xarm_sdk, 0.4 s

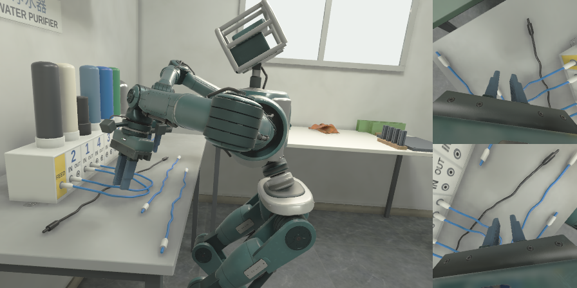R 377 14 99, 21 -18 -96, -74 -67 -4, 23. L 376 332 97, 21 16 -96, 73 -69 5, 23. Base. Camera 164 981 363, -2 -97 -23, -100 0 7
right.set_servo_cartesian([376.8, 14.5, 98.9, -177.9, -15.9, -48.7])
right.set_gripper_position(179)
left.set_servo_cartesian([376.5, 331.8, 96.7, 177.0, -15.1, 47.5])
left.set_gripper_position(179)
base.move(0.0, 0.0, 0.0)

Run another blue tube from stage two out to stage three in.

right.set_servo_cartesian([301.2, -8.6, 89.8, -179.1, -15.6, -73.7])
left.set_servo_cartesian([301.0, 395.4, 86.1, 177.9, -14.9, 73.7])
base.move(0.2, 0.0, 0.0)
